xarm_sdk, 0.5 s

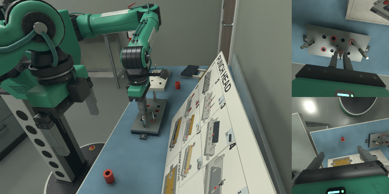R 467 -351 213, 0 0 -100, 0 100 0, 110. L 505 -69 49, -1 0 -100, -1 -100 0, 18. Base. Camera 708 -582 454, -29 79 -54, 96 26 -13
right.set_servo_cartesian([467.1, -350.6, 212.8, 179.8, -0.2, -179.7])
right.set_gripper_position(850)
left.set_servo_cartesian([505.3, -68.6, 48.6, -179.8, 0.3, -0.5])
left.set_gripper_position(141)
base.move(0.0, 0.0, 0.0)

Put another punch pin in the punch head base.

right.set_servo_cartesian([467.1, -350.4, 212.9, 179.8, -0.2, -179.7])
left.set_servo_cartesian([505.1, -64.9, 73.8, -179.9, 0.3, -0.5])
left.set_gripper_position(142)
